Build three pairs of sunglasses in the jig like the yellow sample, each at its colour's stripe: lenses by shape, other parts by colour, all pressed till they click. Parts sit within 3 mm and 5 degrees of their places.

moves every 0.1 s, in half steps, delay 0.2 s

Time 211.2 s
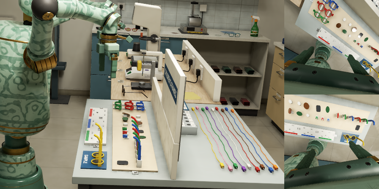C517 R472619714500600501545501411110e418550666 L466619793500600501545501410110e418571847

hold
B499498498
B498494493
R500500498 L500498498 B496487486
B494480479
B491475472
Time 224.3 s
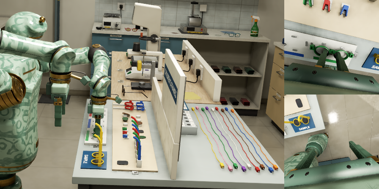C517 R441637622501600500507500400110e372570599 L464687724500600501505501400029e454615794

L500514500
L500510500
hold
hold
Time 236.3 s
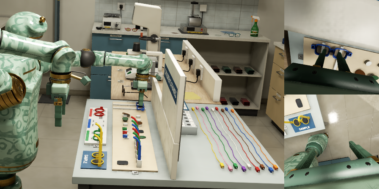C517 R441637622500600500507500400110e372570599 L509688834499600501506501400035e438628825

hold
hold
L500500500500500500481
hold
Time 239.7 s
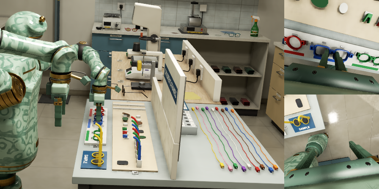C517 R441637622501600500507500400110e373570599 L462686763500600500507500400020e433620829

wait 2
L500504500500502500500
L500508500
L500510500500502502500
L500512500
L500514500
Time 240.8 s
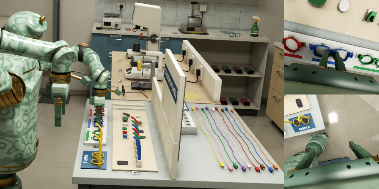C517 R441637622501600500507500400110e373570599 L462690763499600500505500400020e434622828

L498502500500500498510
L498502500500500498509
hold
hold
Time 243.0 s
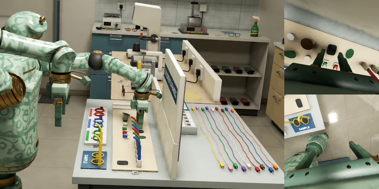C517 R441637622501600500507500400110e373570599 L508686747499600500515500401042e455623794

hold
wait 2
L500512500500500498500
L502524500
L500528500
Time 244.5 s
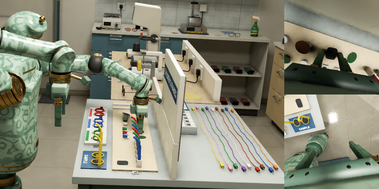C517 R441637622501600500507500400110e373570599 L509692747500600500515500401040e455626794

hold
L500498500500500500496
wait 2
L498500500
L498496500
L498488500
L496476501500504498500
L490464502500514498500
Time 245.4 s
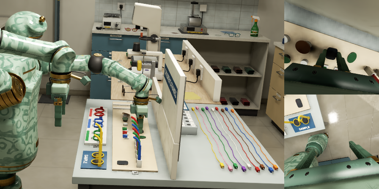C517 R441637622500600500507500400110e373570599 L509691747500600500515500401032e455626794

L483462505500524500500
L473470506500532502500
L467478507500536502500
L463486508500538500500
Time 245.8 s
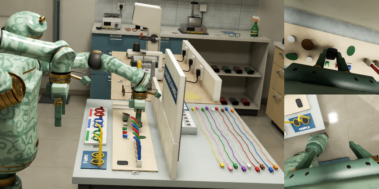C517 R441637622500600501507500400110e373570599 L505684747501600500499500400032e453623798

L460492506500538500500
L459496507500538502500
L460498506502538502500
L461498508500538500500
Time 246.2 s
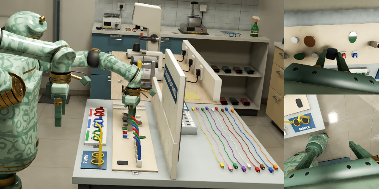C517 R441637622500600501507501400110e373570599 L498682749501600500472500404032e451622805

L460498506500538500500
L459500509500536500500
L459500509500536502500
L461500508500538502500
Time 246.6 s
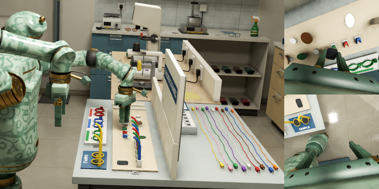C517 R441637622500600501507500400110e373570599 L489682750501600500447500415032e448624810

L460500506500538502500
L459500507500538500500
L459500507500538500500
L461500508500538500500
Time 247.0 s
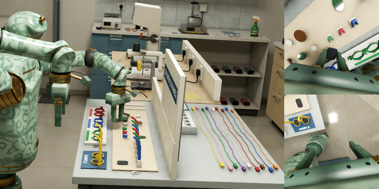C517 R441637622500600501507501400110e373570599 L481682752500600499426500433032e445625815

L460500506500538502500
L459500507500536502500
L459500507502536500500
L461502508502538500500
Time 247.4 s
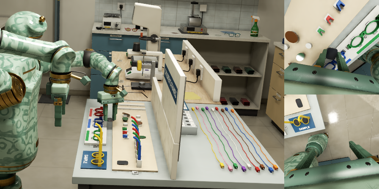C517 R441637622500600501507500400110e373570599 L474682753500600499412500452032e443626818

L463504508500538500500
L464506506500536502500
L470508505500532502500
L478512503500526500500
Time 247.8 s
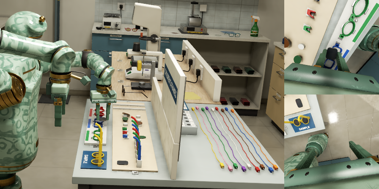C517 R441637622500600501507500400110e373570599 L465683755500600500402500481032e440628822

L488510504500518500500
L494506503
hold
hold
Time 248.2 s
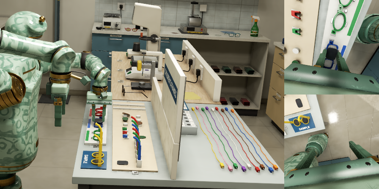C517 R441637622500600500507500400110e373570599 L462685755499600500400499494032e439630824

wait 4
L500510498
L500520498
L500522500502500498500
L500516502
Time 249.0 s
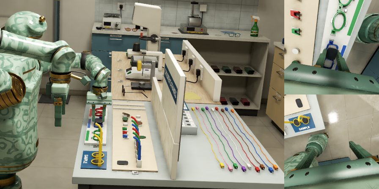C517 R441637622501600500507500400110e373570599 L462686755500600500400500494032e439632823

L498508500
hold
hold
L500502500500500500510
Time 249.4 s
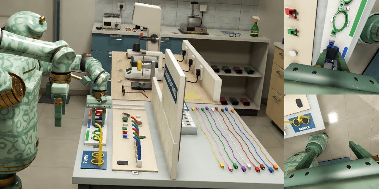C517 R441637622501600500507500400110e373570599 L462689755501600501400501494032e439633823

L500502500500500500505
hold
hold
hold
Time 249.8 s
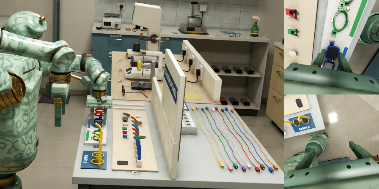C517 R441637622501600500507500400110e373570599 L462689755500600501400500494037e439633823

hold
L498496500
L498490500500500500463
L500490500
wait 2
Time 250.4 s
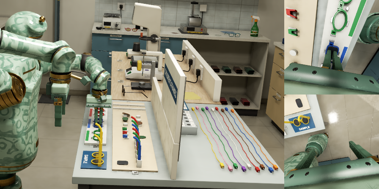C517 R441637622500600500507500400110e373570599 L462688755500600501400500494000e439632823

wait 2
L498504500
L498508500
L500512500
L500514500
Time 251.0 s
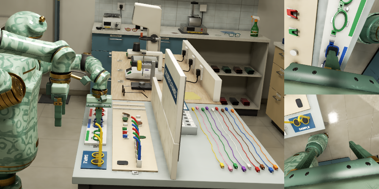C517 R441637622501600500507500400110e373570599 L462688755500600501400500494000e439632823

L500516500
L500522500
L500522502
hold
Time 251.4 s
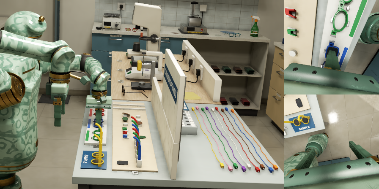C517 R441637622501600500507500400110e373570599 L462689755501600501400501494000e439633823

hold
L500498500
L505474503500500500538
L525456520
L547452541
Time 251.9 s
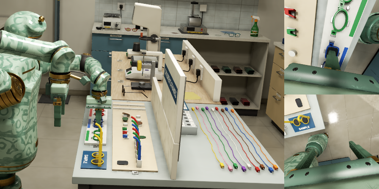C517 R441637622500600501507500400110e373570599 L462689755500600501400500494001e439632823

L570470560498500500500
L584488570
L591498575
L587500573
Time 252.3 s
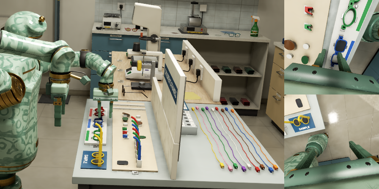C517 R441637622501600500507500400110e372570599 L473681764500600500400500494038e436629827

L572508559
L554514544
L528512524502502498500
L509506509
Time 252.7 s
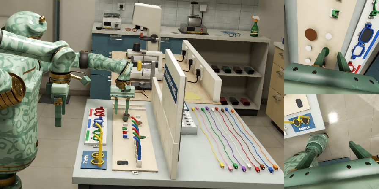C517 R441637622501600500507500400110e372570599 L488682777499600499400499494038e436630827

hold
hold
hold
hold
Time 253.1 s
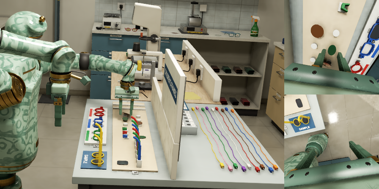C517 R441637622501600500507500400110e372570599 L492684780500600500400500495038e436632826

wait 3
L498512498
L498524498
L498526498
L500518500
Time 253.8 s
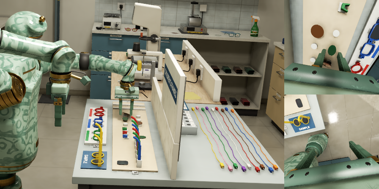C517 R441637622501600500507500400110e373570599 L492684780500600500400501495038e436632826

L500510500
L500506498
hold
L498500500
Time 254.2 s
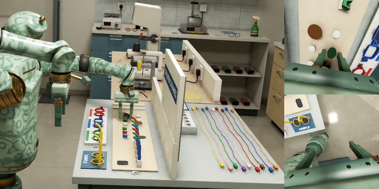C517 R441637622501600500507500400110e373570599 L492689780500600500400500495038e436635826

L498498500498500500487
hold
L500500500
hold
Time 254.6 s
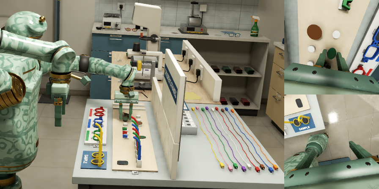C517 R441637622501600500507500400110e373570599 L492689780500600500400500495028e436635826

L500500500500500500496
hold
hold
L498492500
L497482496
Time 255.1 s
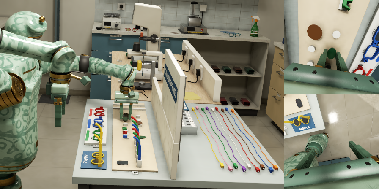C517 R441637622501600500507500400110e373570599 L492689780500600499400500495028e436635826

L491468481
L481462458
L469470430
L459484409
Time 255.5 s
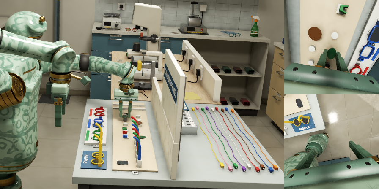C517 R441637622500600500507500400110e373570599 L491685777500600499400500495028e436633826

L454496400
L453498398
L453500398
L453498396
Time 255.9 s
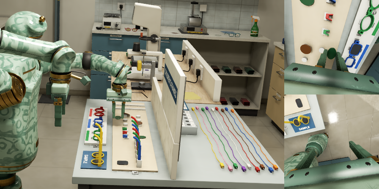C517 R441637622500600500507500400110e373570599 L482682756501600500400501495028e443629818

L453498396500498500500e538496433
L453500396
L456502400
L459504405
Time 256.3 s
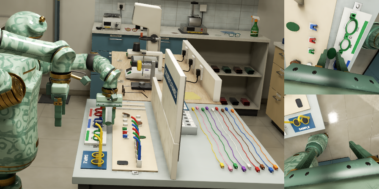C517 R441637622500600500507500400110e373570599 L473682737501600500400501494028e450627808

L465510422
L473518444
L485514472
L494504491498500500500
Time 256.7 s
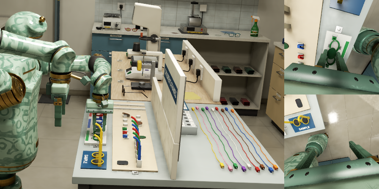C517 R441637621501600500507500400110e373570599 L465684718501600500400501494028e456627789

hold
hold
L500500500
hold
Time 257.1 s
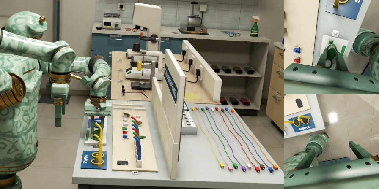C517 R441637622501600500507500400110e372570599 L464685716501600499400500494028e456627789

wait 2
L500510500
L502522498502500500500
L502524498
L500518500
hold
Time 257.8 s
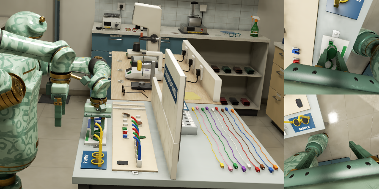C517 R441637622501600500507500400110e372570599 L465687716500600500400500494028e456629788

hold
hold
L500504500500500500510
L500504500500500500505
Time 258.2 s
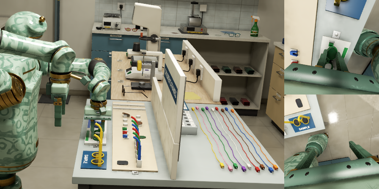C517 R441637622501600500507500400110e372570599 L465689716501600500400501494028e456630788

hold
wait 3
L500496502
L498490502502500500467
L498488502
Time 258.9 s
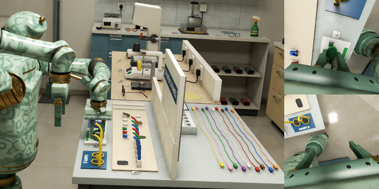C517 R441637622501600500507500400110e373570599 L465689716500600500400500494033e456630788

L498494500500500500500
hold
hold
hold
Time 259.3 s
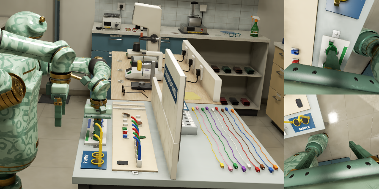C517 R441637622501600500507500400110e372570599 L465687716500600501400500494000e456629788

L500504500
L500508500
L500512500
L498514500
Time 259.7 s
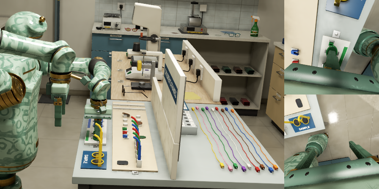C517 R441637622501600500507500400110e372570599 L465688716500600501400500494000e456630788

L498516500
L498522500
hold
hold
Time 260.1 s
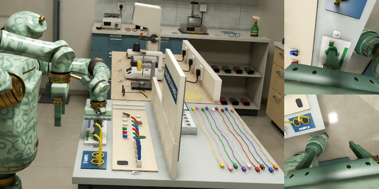C517 R441637622501600500507500400110e373570599 L465689716501600500400501494000e456630788

hold
L498496500
L503476506500500500540
L520464525493496495540e492490538
L538466551485492492536
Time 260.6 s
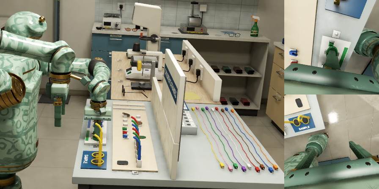C517 R441637621500600501507501400110e372570599 L465688716501600501400501494013e456629788

L554480570482490489500
L561492579482488489500
L563498581482488489500
L564498583482490489500
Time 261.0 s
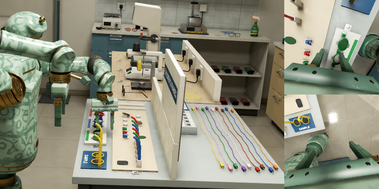C517 R441637622501600501507501400110e372570599 L475683729508599489401507487049e451631805

L564498585482490489500
L564498585480490489500
L564498583480490489500
L564498583480490489500
